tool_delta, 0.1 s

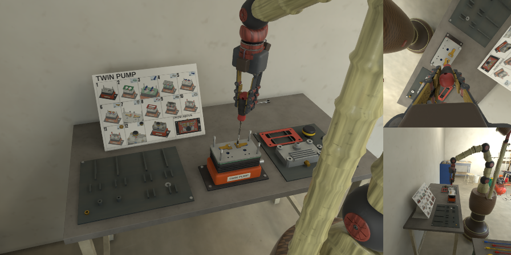R 168 495 818, 0 100 1, -76 -1 65, 32. Base. Camera 1582, 0 59 81, 100 0 0

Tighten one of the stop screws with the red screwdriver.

R500498500500500500491 B500500500
